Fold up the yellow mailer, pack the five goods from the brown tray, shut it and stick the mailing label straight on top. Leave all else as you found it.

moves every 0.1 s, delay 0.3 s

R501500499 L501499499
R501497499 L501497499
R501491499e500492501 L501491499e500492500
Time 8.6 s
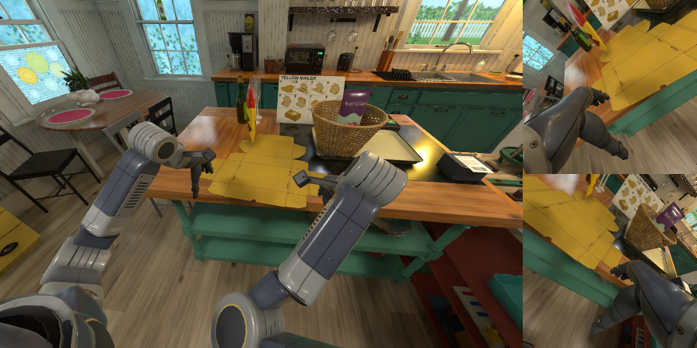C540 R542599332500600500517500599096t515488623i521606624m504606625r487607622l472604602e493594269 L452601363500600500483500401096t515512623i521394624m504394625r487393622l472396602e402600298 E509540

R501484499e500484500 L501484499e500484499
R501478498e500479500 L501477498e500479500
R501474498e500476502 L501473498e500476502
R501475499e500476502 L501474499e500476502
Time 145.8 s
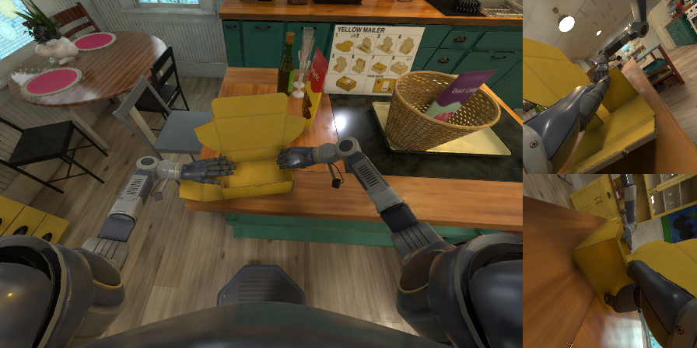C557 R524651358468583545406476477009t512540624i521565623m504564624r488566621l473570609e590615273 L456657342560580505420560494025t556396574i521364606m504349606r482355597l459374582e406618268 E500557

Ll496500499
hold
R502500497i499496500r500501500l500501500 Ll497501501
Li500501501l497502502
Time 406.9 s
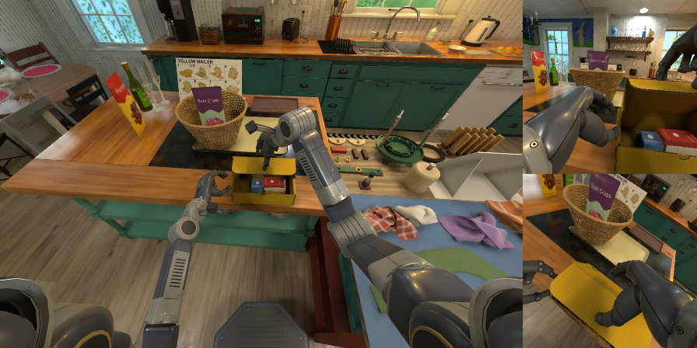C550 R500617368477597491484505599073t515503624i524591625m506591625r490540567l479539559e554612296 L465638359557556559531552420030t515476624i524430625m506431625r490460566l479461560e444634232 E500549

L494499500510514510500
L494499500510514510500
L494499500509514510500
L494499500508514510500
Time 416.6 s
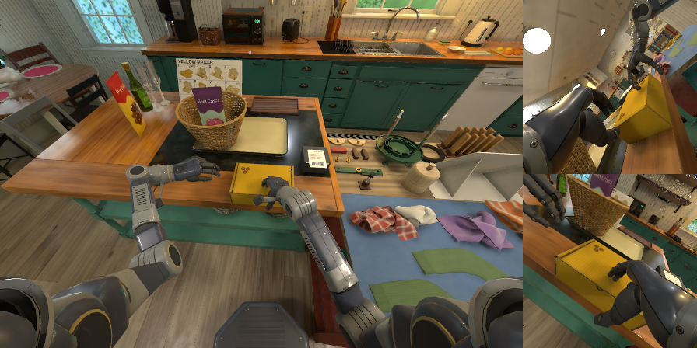C549 R504649350474595517492480598079t515499625i524595625m506593626r491540566l479539559e554635252 L453637367561570537426567496030t515476624i524431625m506431625r490460566l479461560e434624283 E500549

R500501499t500504500i500493500m500496500 L501498498499498500500t500506500i500494500m500494500
R498490498500502500500t500511499i500487500m500488500 L504494490498491500500t500515500i500485500m500485500
R499479498502502500500t500510500i500487500m500488500 L508489483498486500500t500522500i500478500m500478500
R505474499505498502500t500510500i500487500m500488500 L509486478497484500500t501523501i500475500m500474500
R514477502508493503500t500511500i500488500m500488500 L508486478497483500500t501521500i500478499m500476500
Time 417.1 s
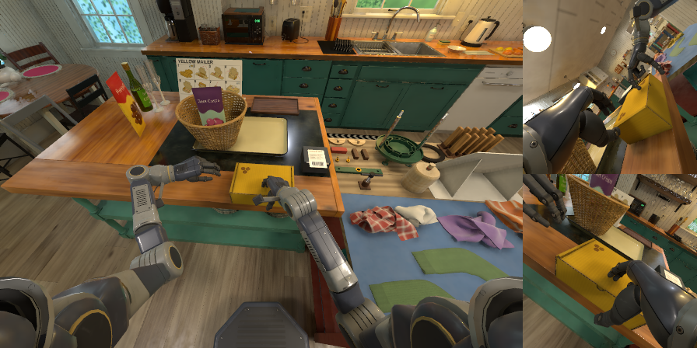C550 R504647349475595517493481598070t515504625i524588625m506589626r491540566l479539559e554635251 L453636365559571540426567490041t515481624i524425625m506425625r490460566l479461560e437626278 E500549

R521482505509490504500t500510500i500495500m500493500 L508488479497483500500t500516498
R525485507510488505500t500509500i500495500m500495500 L509488481497484500500i500494499
R527485509510487505500t500501500i500498500 L509488481497484500500
R527485509510487505500i500499500 L508488481497484500500
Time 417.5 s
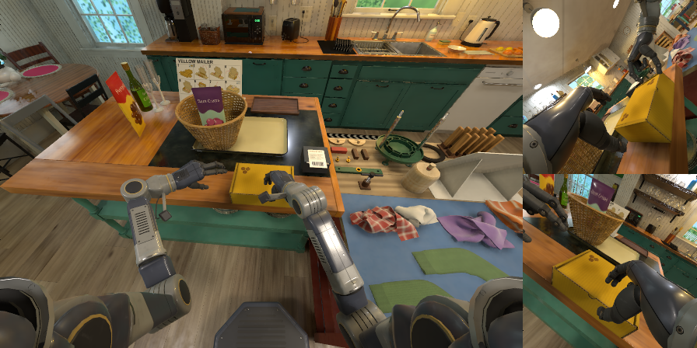C549 R509638351469592524486470594042t515517624i524574625m506574625r491540566l479539559e555635250 L456631356546573550431565468096t515508624i524396625m506395626r490460566l479461560e443634260 E500549

R526485508511486505500t500501500i500499500m500498500 L508488481498483500500
R526485508511486505500t500508499i500497500m500496499r500501499l500500499 L509488480498483500500
R526485508511487505500t500501500i500501500m500499500r499500500l500501500 L509488480497484500500
R526485508511487505500t500501500i500500501l500500501e518496517 L508488481497484500500
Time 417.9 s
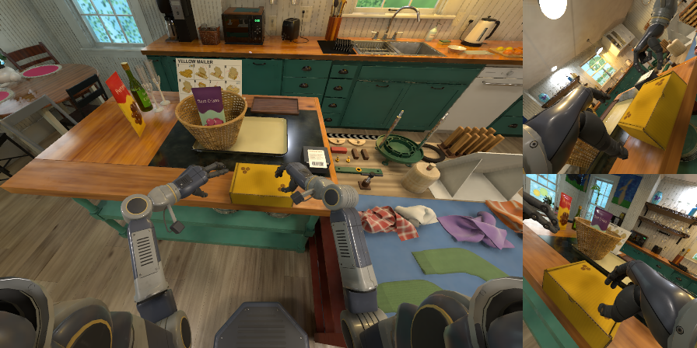C549 R520631355457585531470454584039t515519625i524572625m506572626r491540566l479539559e556635249 L459626348532576557442563449096t515512623i524396625m506394625r490460566l479461560e446635242 E500549

R526485508511486504500i500501500r500500501l500500501e521494519 L508488481497483500500
R526485509511486504500 L508488481497483500500
R525485509510487505500 L508488481497484500500
R525485508510487505500 L506489484497486500500
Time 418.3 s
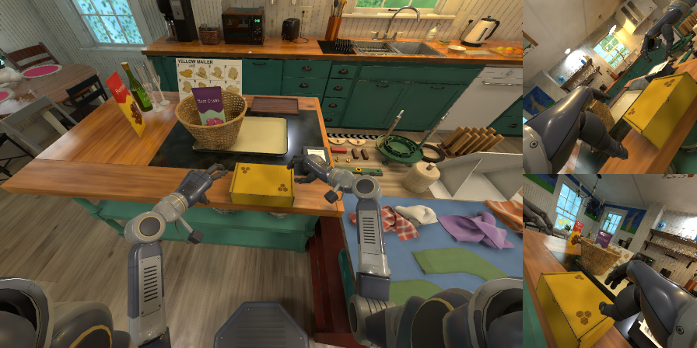C549 R530625359446577534459441570035t515522624i524572626m506571625r490540566l479539560e561633254 L461621341519578559455561434096t515512623i524396625m506394625r490460566l479461560e446634230 E500549

R525485508510487505500 L502493491499491500500
R525485509510487505500 L499498497
R525485510511486504500
R525486510511486504500
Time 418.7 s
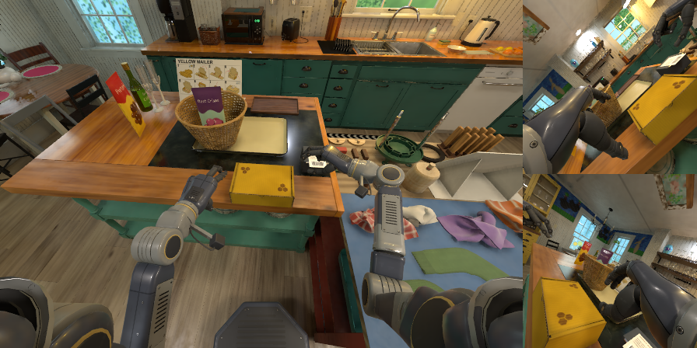C549 R541618363434567534451428549035t515522624i524571625m506571625r490540566l479539560e569629264 L464616334506581559471558424096t515512623i524396625m506394625r490460566l479461560e443631220 E500549

R525486509510487505500
R521487507509489504500
R511492503505494502500
R502497500
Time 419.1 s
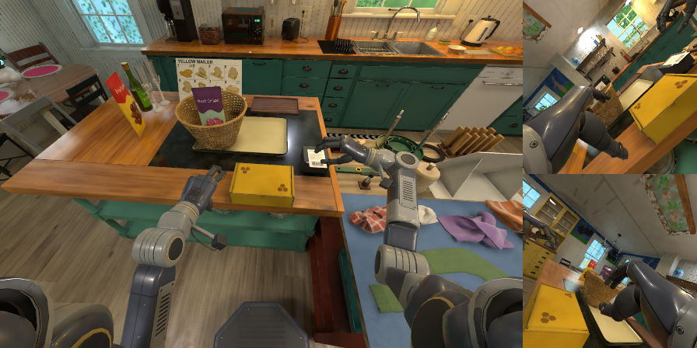C550 R552611367423557529449418526035t515522624i524571625m506571625r490540566l479539560e578620277 L464616334505580559472558424096t515512623i524396625m506394625r490460566l479461560e443631219 E500549

hold
hold
hold
hold
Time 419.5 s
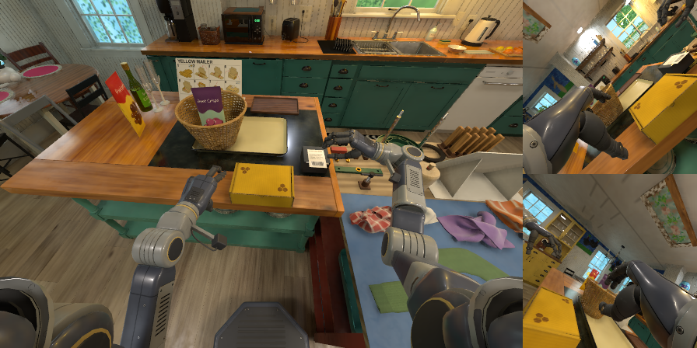C550 R557608368419553526450415516035t515522624i524571625m506571625r490540566l479539560e582612285 L464616334505581559472558423096t515512623i524396625m506394625r490460566l479461560e443631219 E500549

R499500499 L499500499
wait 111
B502500498
B511500491
R499500500 B524501480
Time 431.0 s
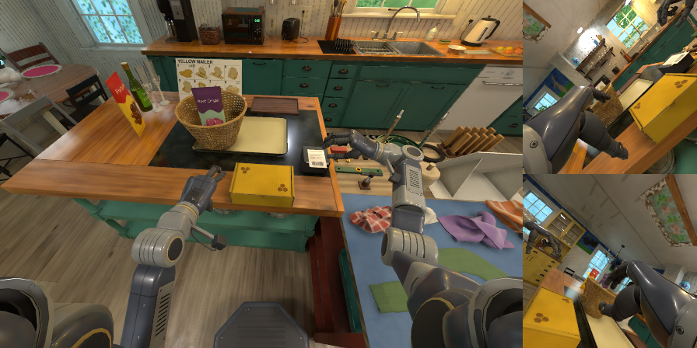C549 R557609368419553526450415517035t515522624i524571625m506571625r490540566l479539560e582612285 L464616334505581559472558423096t515512623i524396625m506394625r490460566l479461560e443631219 E500549

B535501472
B540501468
B539501469
B531501475
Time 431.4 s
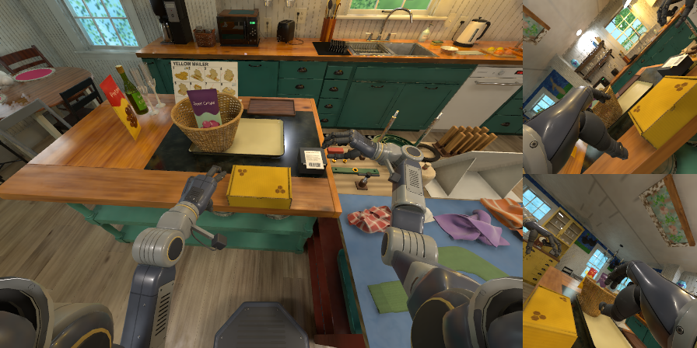C549 R557608370419553527450415516035t515522624i524571625m506571625r490540566l479539560e583612289 L464616335505580560472558424096t515512623i524396625m506394625r490460566l479461560e443631225 E500549

B518500485
hold
hold
hold
